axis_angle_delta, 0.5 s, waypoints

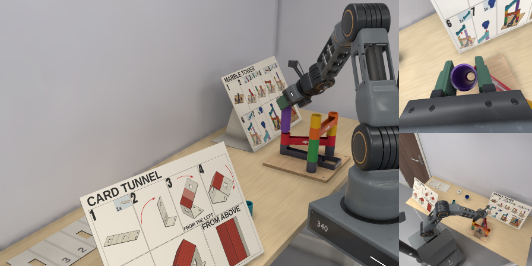R -118 -533 213, 9 -74 -67, -99 -12 0, 33. Base. Camera 1011 681 765, -50 -78 -38, -84 54 0

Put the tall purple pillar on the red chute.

position: -2.2 -1.8 -1.3; rotation: -0.53 0.44 -0.72 0.2; gripper: 0.0
